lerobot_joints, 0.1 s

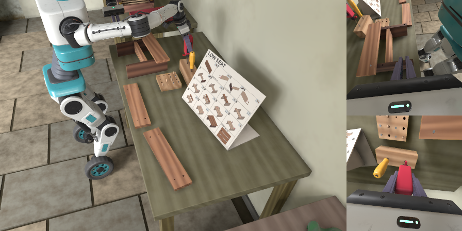R joints 107 37 -110 75 -88 72 -130, 634 -271 174, 30 -6 -95, 21 98 0, 42. L joints 104 70 -115 124 -54 48 -59, 348 118 152, -6 -70 -71, -100 8 0, 10. Torso joints 332. Base. Camera -66 -1476 998, 32 64 -70, 90 -44 0
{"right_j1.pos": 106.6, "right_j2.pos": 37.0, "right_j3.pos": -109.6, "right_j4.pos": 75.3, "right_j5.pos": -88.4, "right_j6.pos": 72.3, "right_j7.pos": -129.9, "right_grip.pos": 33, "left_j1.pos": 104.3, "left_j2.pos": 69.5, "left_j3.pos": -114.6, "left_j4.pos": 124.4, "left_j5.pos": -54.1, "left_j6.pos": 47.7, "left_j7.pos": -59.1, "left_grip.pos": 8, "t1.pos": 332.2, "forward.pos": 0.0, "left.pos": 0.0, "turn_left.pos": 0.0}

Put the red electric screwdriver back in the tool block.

{"right_j1.pos": 105.0, "right_j2.pos": 36.8, "right_j3.pos": -110.1, "right_j4.pos": 75.5, "right_j5.pos": -89.4, "right_j6.pos": 70.9, "right_j7.pos": -129.2, "right_grip.pos": 22, "left_j1.pos": 104.3, "left_j2.pos": 69.6, "left_j3.pos": -114.7, "left_j4.pos": 124.5, "left_j5.pos": -54.2, "left_j6.pos": 47.7, "left_j7.pos": -59.1, "left_grip.pos": 8, "t1.pos": 332.3, "forward.pos": 0.1, "left.pos": 0.1, "turn_left.pos": 0.0}
